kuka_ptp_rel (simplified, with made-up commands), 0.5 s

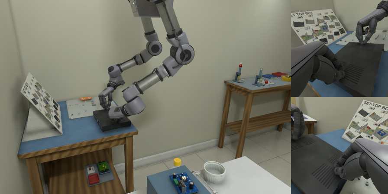R joints -24 2 90 59 -48 -62, 242 -126 51, -6 38 -92, 82 54 17, 0, tips 15 42 123, 21 51 126, 5 47 122, -11 40 60, -27 37 55. L joints -33 -6 90 70 -39 -72, 186 54 52, 4 -49 -87, -90 36 -24, 0, tips 15 -41 124, 21 -51 126, 5 -48 122, -11 -40 60, -27 -38 55. Torso joints 720. Base. Camera 189 1105 566, -14 -93 -34, -99 15 1

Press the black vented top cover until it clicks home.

R: PTP_REL {A1 0.02, A2 2.50, A3 2.20, A4 0.83, A5 -1.00, A6 2.43}
R: SET_thumb({thumb_x 2.3, thumb_y 11.9, thumb_z -8.6})
R: SET_index({index_x -1.0, index_y -6.3, index_z -3.9})
R: SET_middle({middle_x 0.0, middle_y -6.0, middle_z -4.0})
R: SET_ring({ring_x -0.1, ring_y 1.5, ring_z -2.9})
R: SET_little({little_x -0.1, little_y 1.4, little_z -3.2})
L: PTP_REL {A1 -1.40, A2 2.05, A3 3.31, A4 -0.05, A5 -0.71, A6 2.71}
L: SET_thumb({thumb_x 5.0, thumb_y -29.9, thumb_z -16.2})
L: SET_index({index_x -1.0, index_y 16.0, index_z -8.5})
L: SET_middle({middle_x 0.0, middle_y 13.0, middle_z -9.0})
L: SET_ring({ring_x -0.1, ring_y -1.8, ring_z -2.0})
L: SET_little({little_x -0.2, little_y -1.3, little_z -1.6})
